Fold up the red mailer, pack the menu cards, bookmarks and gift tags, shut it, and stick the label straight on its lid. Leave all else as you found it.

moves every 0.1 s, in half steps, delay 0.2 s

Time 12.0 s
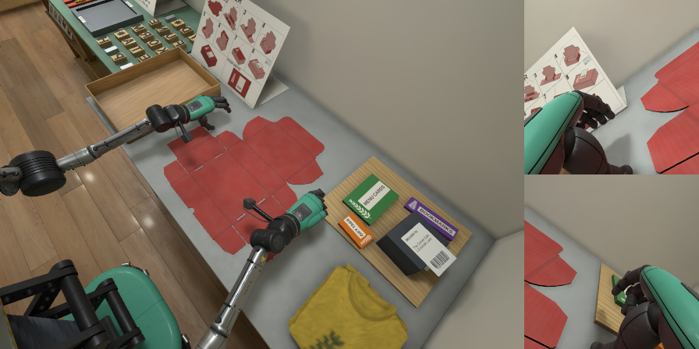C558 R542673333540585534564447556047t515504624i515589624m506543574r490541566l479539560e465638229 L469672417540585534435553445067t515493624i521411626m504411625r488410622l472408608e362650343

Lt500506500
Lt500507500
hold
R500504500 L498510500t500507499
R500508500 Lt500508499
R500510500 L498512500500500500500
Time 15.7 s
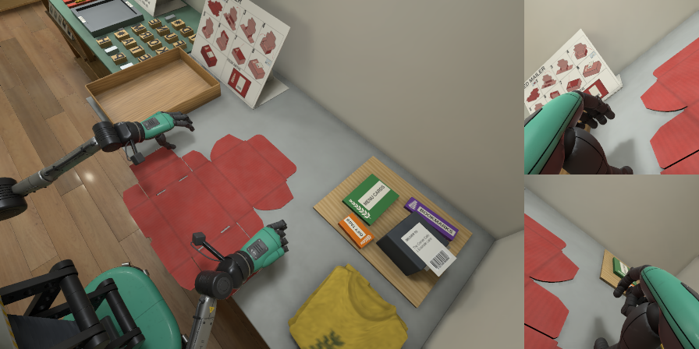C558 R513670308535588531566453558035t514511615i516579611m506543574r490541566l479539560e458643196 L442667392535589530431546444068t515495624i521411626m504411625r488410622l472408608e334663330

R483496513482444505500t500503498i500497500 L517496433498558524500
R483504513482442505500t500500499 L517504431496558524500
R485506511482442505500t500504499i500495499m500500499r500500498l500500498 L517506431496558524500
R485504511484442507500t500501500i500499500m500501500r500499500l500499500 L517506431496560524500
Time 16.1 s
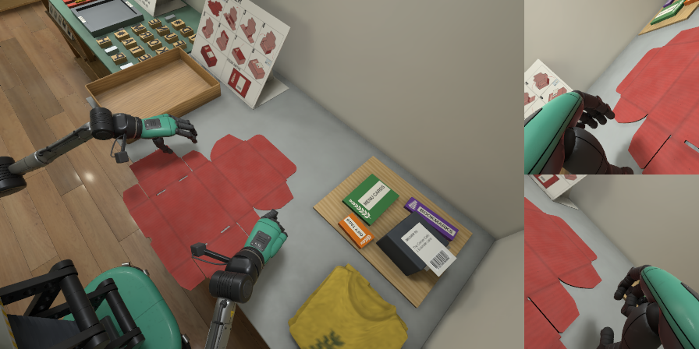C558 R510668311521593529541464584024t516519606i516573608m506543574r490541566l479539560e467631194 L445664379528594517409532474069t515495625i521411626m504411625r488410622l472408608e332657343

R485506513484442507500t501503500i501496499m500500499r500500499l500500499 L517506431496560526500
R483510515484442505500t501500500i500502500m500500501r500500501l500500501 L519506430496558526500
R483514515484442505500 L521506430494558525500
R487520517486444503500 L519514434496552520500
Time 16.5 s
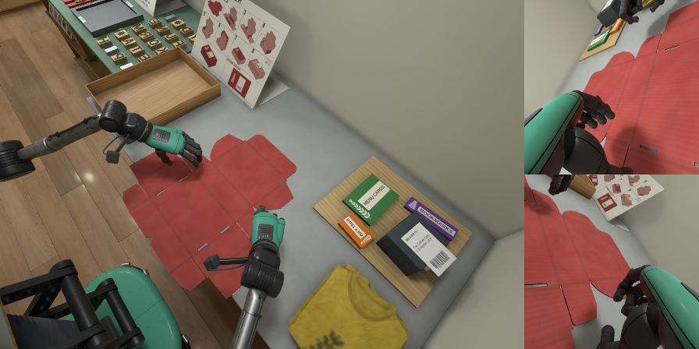C558 R505670313504598521498480598020t517522606i517570607m506544574r490540566l478539559e473624203 L448666361512599505403511521069t515495625i521411626m504411625r488410622l472408608e342648352

R491532519490450503500 L518528446497538516500
R495540514494462502500 L517538461497522510500
R501540510496474500500 L514542475498510504500
R502534506498486498500 L509534485
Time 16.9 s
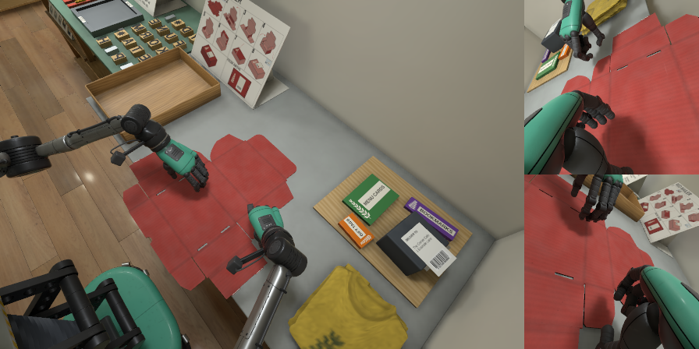C558 R503677316495599512463487592022t517521606i517572607m506544575r490540566l478539560e473627219 L452671350500600500412500548069t515495625i521411626m504411625r488410622l472408608e353646352

R502526504 L502516494
R502516500
R500506500
R500500500500500500500
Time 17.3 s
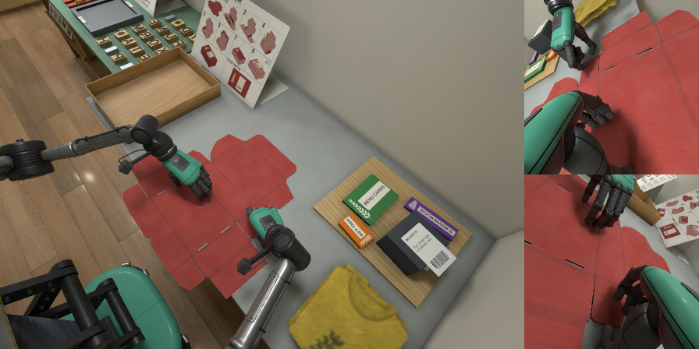C558 R504683317495599511457488590022t517521606i517572607m506544575r490540566l478539560e472628224 L453676348499600500413499549069t515495625i521411626m504411625r488410622l472408608e353647351

L500500500
hold
L500502500
L500508500
L500510500
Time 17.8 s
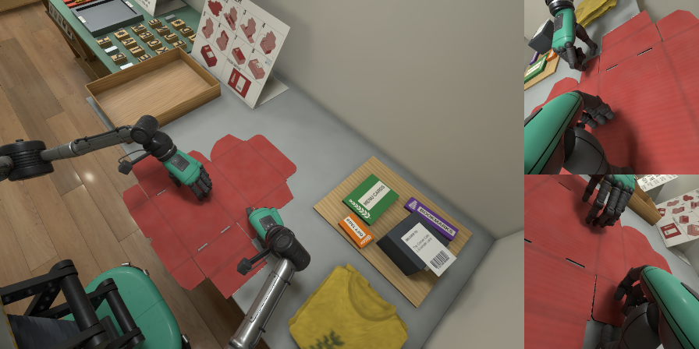C558 R504683317495599511457488589022t517521606i517572607m506544575r490540566l478539560e472628224 L453676348500600500413500549069t515495625i521411626m504411625r488410622l472408608e353647351

hold
hold
R500502500 Li500499500
R498502500 L498508500m500499501
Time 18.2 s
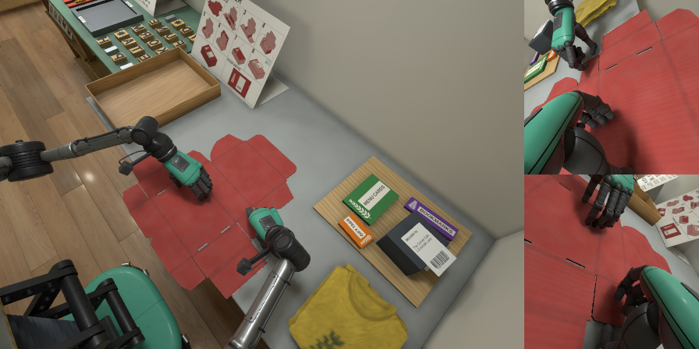C558 R503683317495599511457488589022t517521606i517572607m506544575r490540566l478539560e472628224 L453677348500600500413500549069t515495625i521411626m504411625r488410622l472408608e353648350

R496502502 L498512500
R496504504 L498516500i500499499m500498500
R494504506 L498520500
R495504508 L498524500m500498501
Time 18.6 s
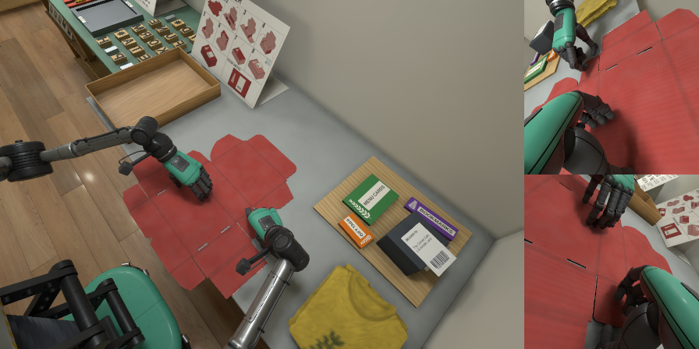C558 R503683317495599511457488589022t517521606i517572607m506544575r490540566l478539560e472628224 L453677348501600500413501549069t515496625i521411625m504412625r488410622l472408608e353648350

R495504508 L498526500
R497504508 L498528500t500499500i500500501m499497502
hold
Rt500501500 L496530500m499495502
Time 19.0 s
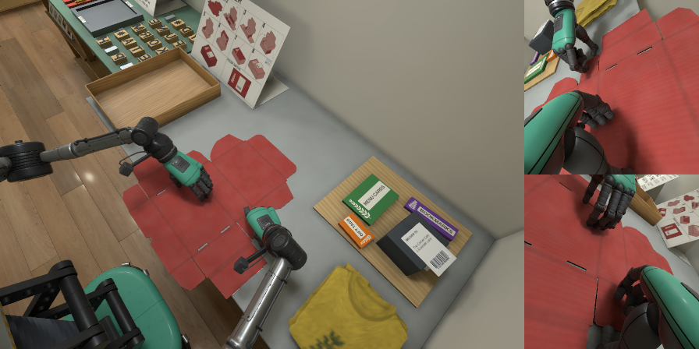C558 R502684318495599511457488590023t516520606i517572607m506544575r490540566l478539560e472629225 L454677347501600501413500549070t515497624i521411625m504413625r488410622l472408608e353648350

Li500499500m500494501
R502502504 Lt500497500
R500502504t500502500 Lm500493501
R496500506502500502500 Lt500497500
R497494508504500504500t500502500
R497484508508500505500 Li501499500m500493501
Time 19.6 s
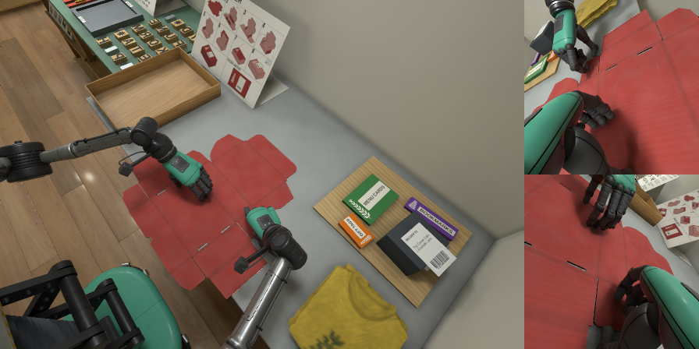C558 R502683318495599511457488589023t516520607i517572607m506544575r490540566l478539560e472629224 L453677348501600500413501549070t515497624i521411625m504412625r488410622l472408608e353648350

R497474508513500507500 Lt500496500
R495468508515500509500t502504499 Lt500496501m500492502
R491464513519500509500
R489464515521500510500 L498530500t500496501
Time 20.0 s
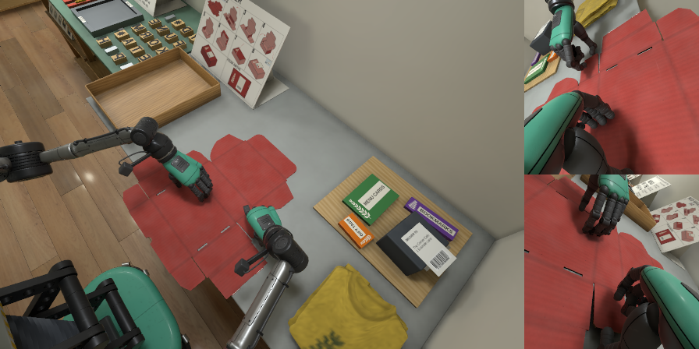C558 R501680318492598516458482589024t515519607i517572607m506544575r490540566l478539560e472629223 L453677348501600500413501549070t515497624i521411625m504412625r488410622l472408608e353648350

R485468519523500512500t502505498 Lm499491502
R484472521525500512500
R482478523525498514500 Lt500496501
R480484526525500514500 Li500501500
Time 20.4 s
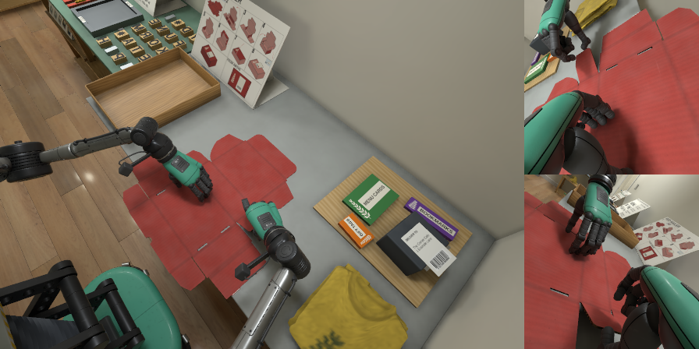C558 R499671321485593533460463584022t516521605i517572607m506544575r490540566l478539560e470632220 L453677348501600501413501549070t515496624i522410625m504412625r488410622l472408608e353648350

R480492528521500512500t502501501 Li499501500m499490501
R478502530517500509500t502500502 Lt500496500
R478512530510500505500t502498503
R476518532t501496504e493508513
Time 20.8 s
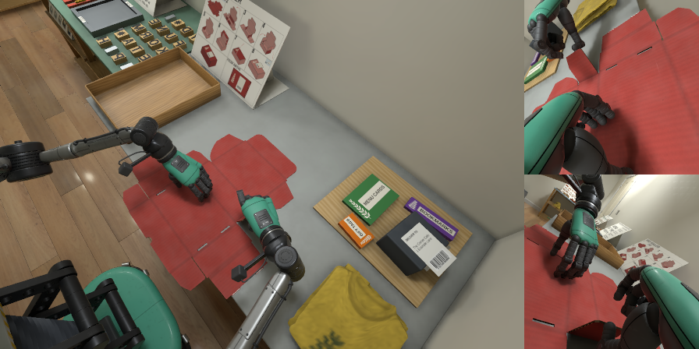C558 R494666327477585548463447576017t517526604i517572607m506544575r490540566l478539560e468636221 L453677348501600501413500549069t515496625i521411625m504412625r488410622l472408608e353648350

R477512540t500497502 Lm500490502
R475514546
R475520544t499498500
R477524536
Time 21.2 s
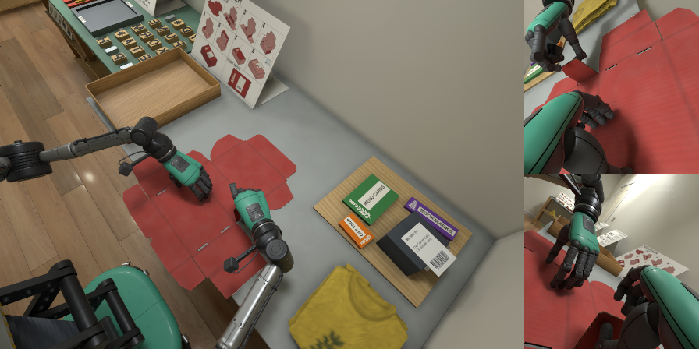C558 R488669334475583551464444574021t518522608i517572607m506544575r490540566l478539560e466638225 L453677348501600501413501549069t515496624i521410625m504411625r488410622l472408608e353648350

R482528527t499499499 Lm499489501
R488530521
R493526515t499500499
R499516508
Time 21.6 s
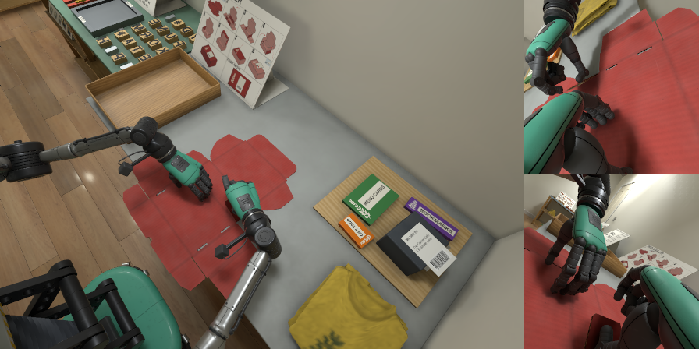C558 R483673341476583551464444574022t517521607i517572607m506544575r490540566l478539560e464640230 L453677348501600501413501549069t515496624i521411625m504411625r488410622l472408608e353648350

R506480500496500500500
R512444493492500499500 Lm499489502
R515426489492500497500e532464475 Li501500500
R513430487492500497500t500501500 Lm499488502
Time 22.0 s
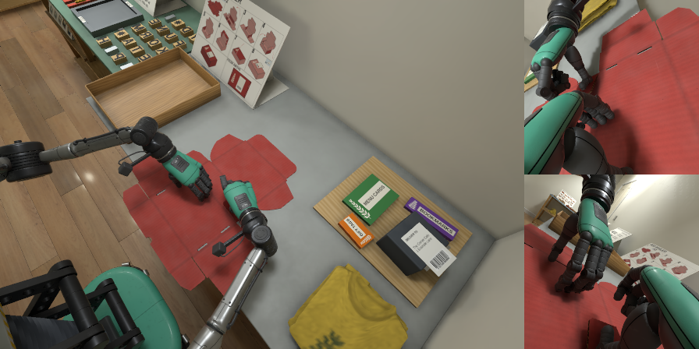C558 R483672341476584549464445575022t516521606i517572607m506544575r490540566l478539560e465638229 L453677348501600501413501549069t515496624i521411625m504411625r488410622l472408608e353648350

R512458493
R506488500
Li499500500
hold
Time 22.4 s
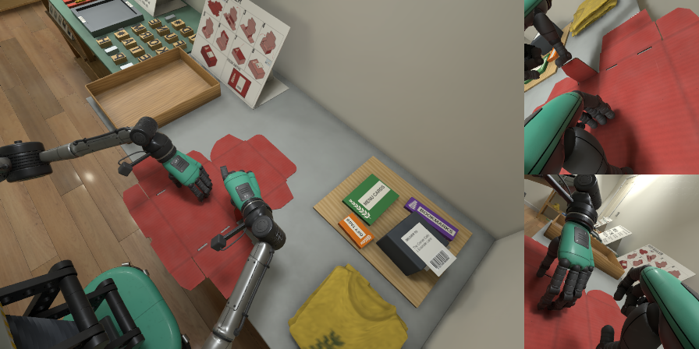C558 R485660339478586546463449578022t516521606i517572607m506544575r490540566l478539560e469633226 L453677348501600501413501549069t515495624i522411625m504411625r488410622l472408608e353648350

hold
hold
R506504504 Lm499487501
R508506503
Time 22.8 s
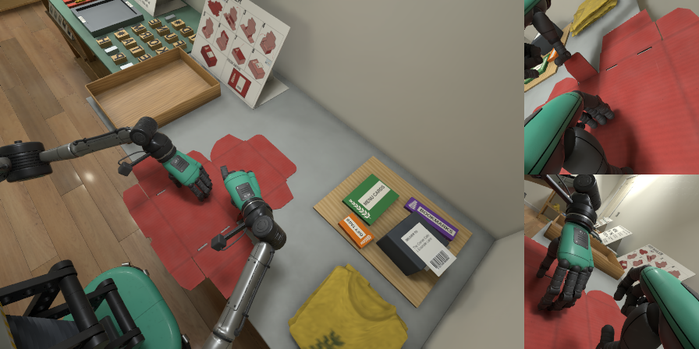C558 R485660339478586546463449578022t516521606i517572607m506544575r490540566l478539560e469633226 L453677348501600501413501549069t515495624i521411625m504411625r488410622l472408608e353648350

R506506504
Lt500497500
Lm498487501
hold
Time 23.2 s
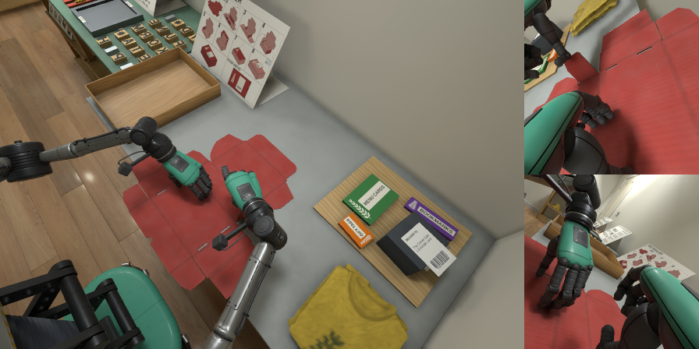C558 R485660339478586546463449578022t516521606i517572607m506544575r490540566l478539560e469633227 L453677348501600501413501549069t515495624i521411625m504411625r488410622l472408608e353648350

R504502498498504500500t500497500i500503500
R496496472496522500500t498491504i498509504 Lt500497501
R486490445494542500500t498487511i498513512
R479488433496548500500t499487516i499510515 Lm499487501
R477488440496546500500 Lm499488501
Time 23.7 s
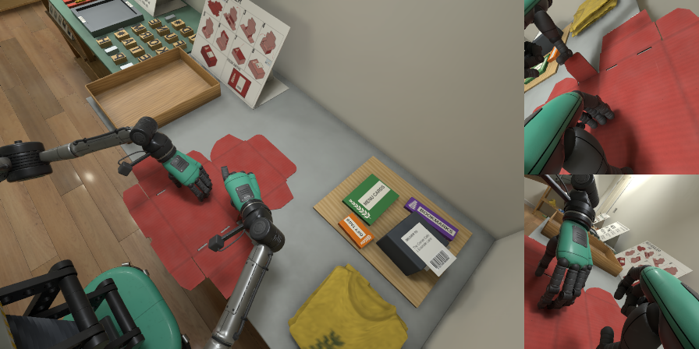C558 R484659335484587546472451583031t515515609i516579610m506544575r490540566l478539560e470633213 L453677348501600500413501549070t515496624i521411625m504410625r488410622l472408608e353648350

R476490446496544500500i500503504e491470410
R470496452496540502500e479492429 Lt500499500m500490501
R465500457498538502500e466522446 Lt500496500i500503500m500499500
R465504461498538500500t500499500e457542459 Lt500492500i500505500m500502500
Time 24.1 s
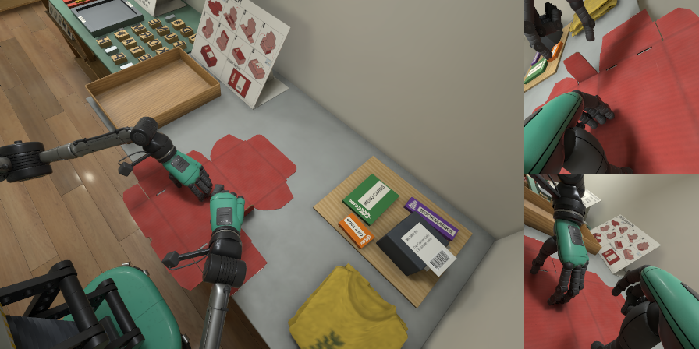C558 R479656321501588547501453588046t515505623i515588623m506544575r490540566l478539560e468627192 L453677348501600501413501549070t515496625i521411625m504409625r488410622l472408608e353648350

R455512459496544500500e446558470 Lt500491500m500503500
R437520459496550500500 Lt500492500i500503500
R425528466498554500500 Lt500494500i500501500
R423534484498558500500 Lt500495501i500500501m500501501
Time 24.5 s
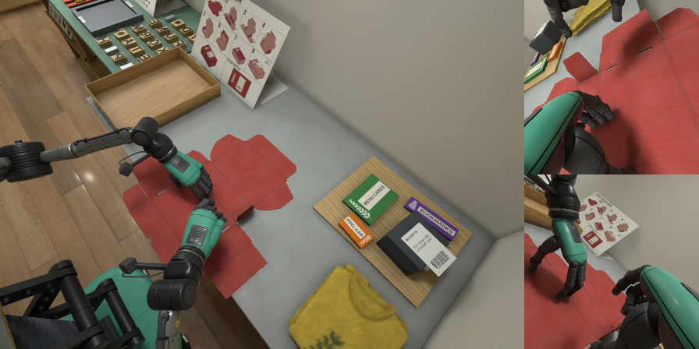C558 R471656313512588545524453585047t515504623i515589624m506544575r490540566l478539560e460635186 L454677348501600501413501549070t515497624i521412625m504411625r488410622l472408608e353648350

R423538494498560500500
R423548484498550500500 L496532502t500496500
R430556471498536500500e412540507 Lt500496500
R452560472496520500500e447514486 Lt500494500i500501500
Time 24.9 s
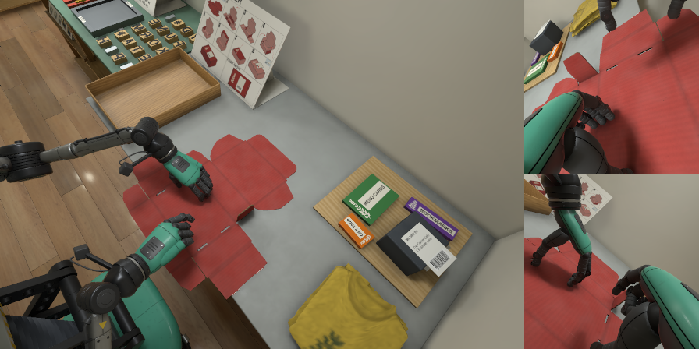C558 R452663307531588536559453565047t515504623i515589624m506544575r490540566l478539560e433659192 L454677348501600500413501549070t515497624i520413626m504411625r488410622l472408608e353648350

R475560484496510500500e473502482 Lt500495501i501500500
R488558501 Lt500496501
R495550512
R507532519 Lt500496500i500499500
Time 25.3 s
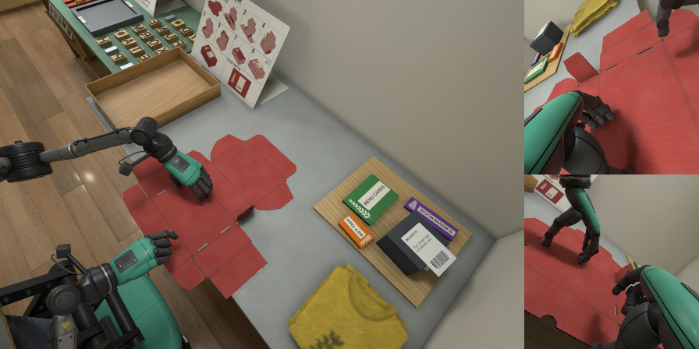C558 R442675301536588531567453557047t515504623i515589624m506544575r490540566l478539560e425661189 L454677348501600500413501549070t515497624i521413626m504411625r488410622l472408608e353648350

R518510521 Lt500495500
R519492519 Li500501500
R515482513 L496532500i501500500
R511472509 Lt500496500
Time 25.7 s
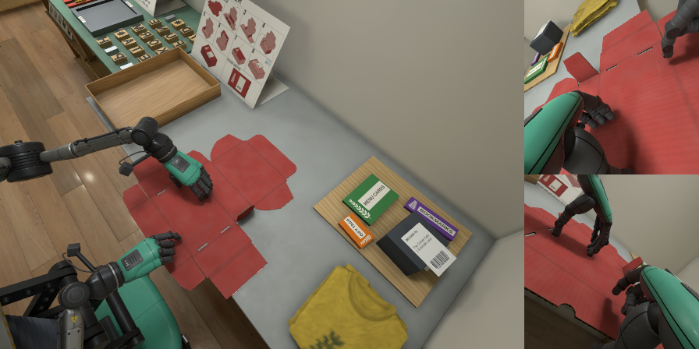C558 R444679305536588531567453557047t515504623i515589624m506544575r490540566l478539560e425662192 L454677348501600500413501549070t515497624i521412625m504411625r488410622l472408608e353648350

R511464511500500502500t499501500 Li500499500
R517458517498498504500 Lt500497500
R526456522496500504500t499504500
R536458531493500509500 Lm501500500
